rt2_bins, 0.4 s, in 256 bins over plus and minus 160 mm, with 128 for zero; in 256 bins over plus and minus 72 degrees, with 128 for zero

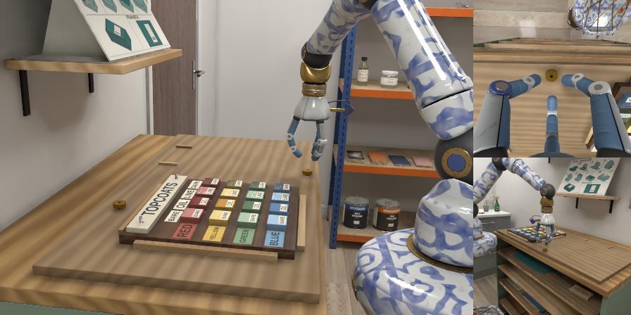R 310 -415 79, 0 1 -100, 48 88 1, 37, tips 0 -28 146, 22 13 146, -23 13 146. Base. Camera 338 812 418, 12 -95 -28, -99 -14 3

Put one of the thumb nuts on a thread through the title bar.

0 129 127 113 128 129 128 185 128 128 128 128 128 128 128 128 128 128 128 128
